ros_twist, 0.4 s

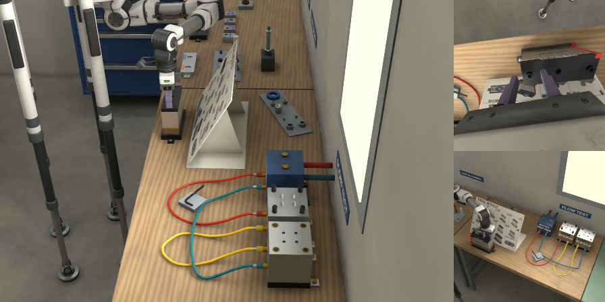R 308 -448 149, 0 0 -100, 25 97 0, 46. Base. Camera -67 -2181 1230, 25 76 -59, 95 -32 -1

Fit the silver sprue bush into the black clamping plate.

twist: {linear: {x: 0.108, y: -0.006, z: 0.109}, angular: {x: -0.16, y: -0.04, z: 0.45}}
gripper: {position: 0.046}
cmd_vel: {linear: {x: 0.000, y: 0.000}, angular: {z: 0.000}}
